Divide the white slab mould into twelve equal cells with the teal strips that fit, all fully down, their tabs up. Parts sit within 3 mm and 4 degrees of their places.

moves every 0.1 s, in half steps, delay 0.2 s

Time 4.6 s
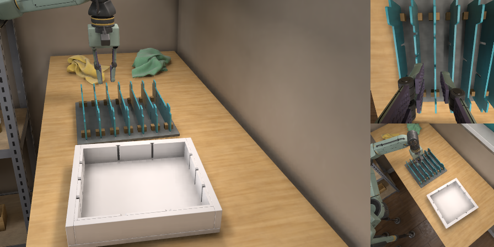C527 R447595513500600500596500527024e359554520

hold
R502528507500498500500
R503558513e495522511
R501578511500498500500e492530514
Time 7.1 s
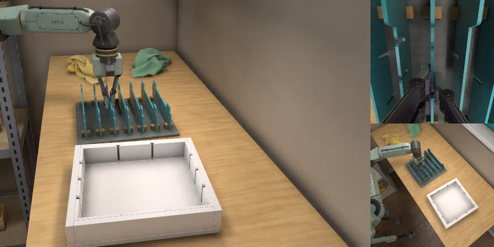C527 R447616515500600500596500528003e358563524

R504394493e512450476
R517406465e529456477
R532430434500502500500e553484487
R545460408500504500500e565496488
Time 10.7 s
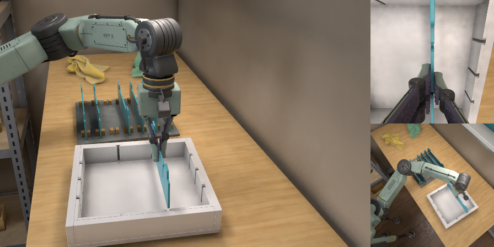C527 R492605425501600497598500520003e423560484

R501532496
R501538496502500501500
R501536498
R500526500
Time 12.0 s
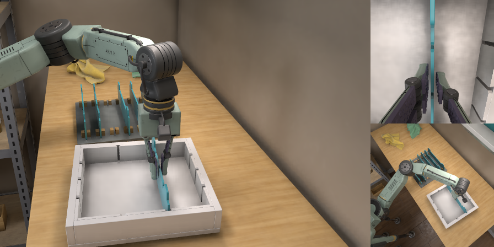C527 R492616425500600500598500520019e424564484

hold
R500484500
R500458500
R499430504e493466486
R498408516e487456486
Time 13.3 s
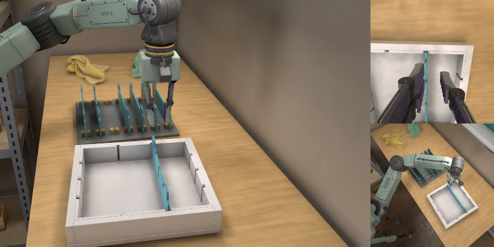C527 R490595454500600500597500522024e411556496

R492510616e465512538
R491510613e469512533
R490510615502498501500e472512530
R490510615502496501500e474512526
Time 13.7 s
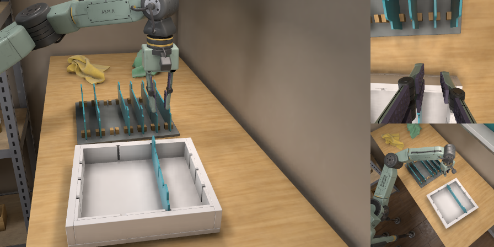C527 R489597477500600500597500524024e404558504

R491510611500496500500e480512522
R493510612e485514517
R493510612500498500500e491514512
R493510614502498501500e498514508
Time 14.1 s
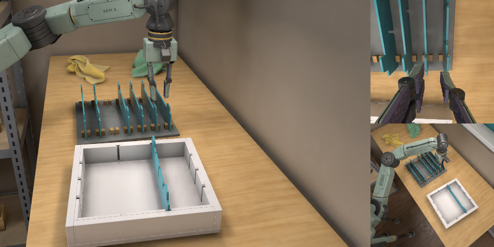C527 R487599501500600500596500526024e400561509

R493510597502498501500e501510504
R494506569
R498502541
R500502516
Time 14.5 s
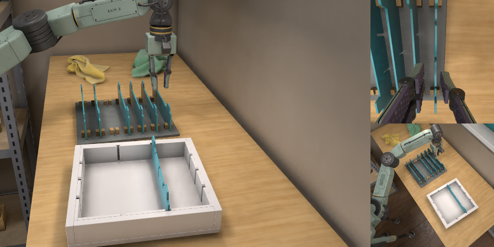C527 R486601523500600499596501527024e400564510

hold
hold
hold
R500528500
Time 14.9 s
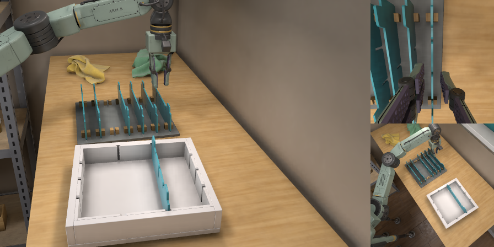C527 R486602526500600500596500527024e400564510

R500558500
R499570502
R500558500
R500538500e492512508
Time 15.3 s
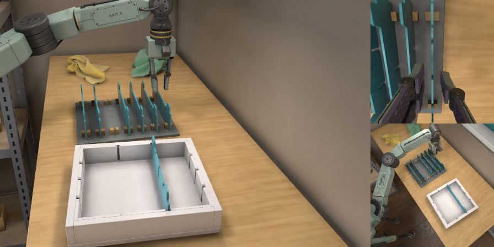C527 R486609526500600500596500527024e399569513

R498524499
R500510500
hold
hold
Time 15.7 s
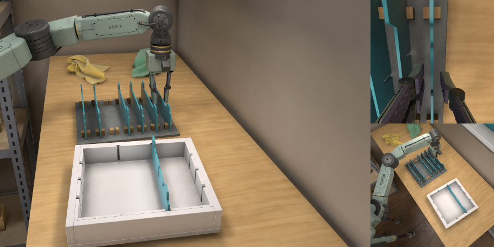C527 R486617526500600500596500527024e397571514

R500500500500498500476
hold
hold
hold
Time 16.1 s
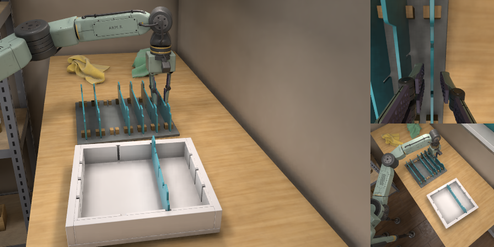C527 R486617526500600500596500528021e398571514

hold
hold
hold
hold
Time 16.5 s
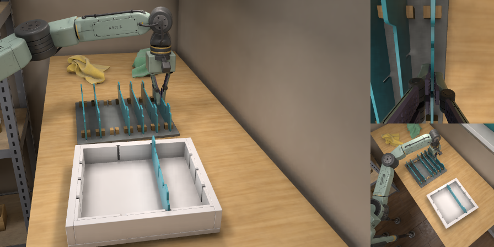C527 R486617526500600500596500528004e398571514

hold
hold
R500474500
R500442500
R501412498
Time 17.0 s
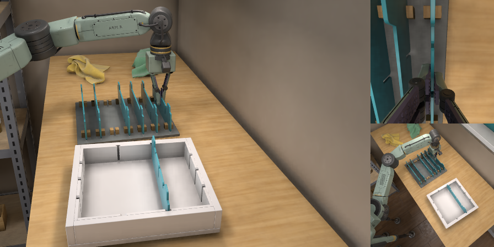C527 R486617526500600500596500528003e398570514

R498396493
R495406465500502500500e507450473
R492422436
R489452408
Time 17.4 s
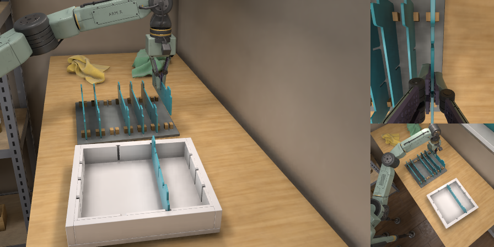C527 R485599525500600500596500528003e400562509

R488478396500502500500
R486496389e482484504
R485502391498504501500e490486499
R486504387e497488495
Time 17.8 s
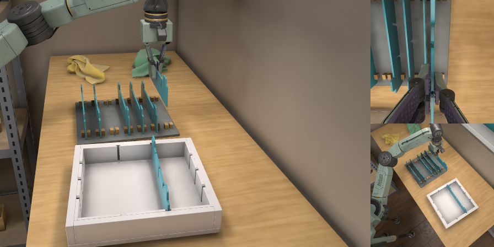C527 R483590506501600501596499527003e396556508

R487506385e504492493
R487506385498502499500e507490489
R486506387e512490485
R487506385498504499500e517490482
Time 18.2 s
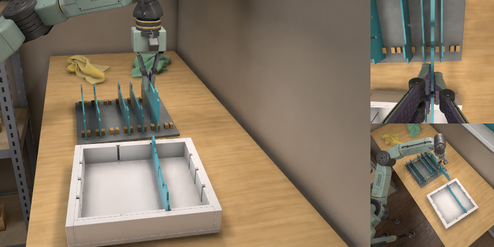C527 R480591483500600501597500525003e396554507

R487504385e532504481
R484504386e540516482
R486506389499502502500e542510474
R486504389e538496465
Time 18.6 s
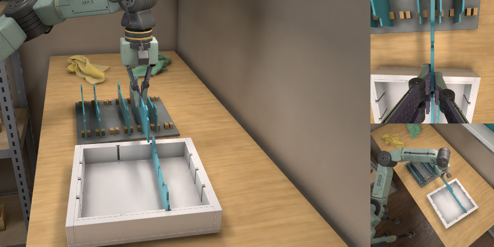C527 R476592459501600501597499523003e402554503

R486502389498504499500e535488460
R486504387498504499500e537488454
R487504391
R490504413
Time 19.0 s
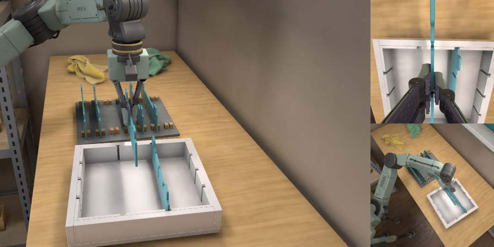C527 R473593436500600501598499521003e410552495

R492502442
R496500474
hold
R500500500
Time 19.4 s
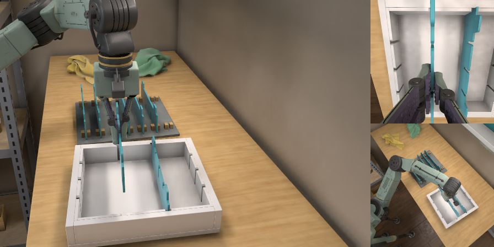C527 R471593420500600500598500521003e415551488

R500500500
R500504500
R502522499496500499500
R502542499494500498500
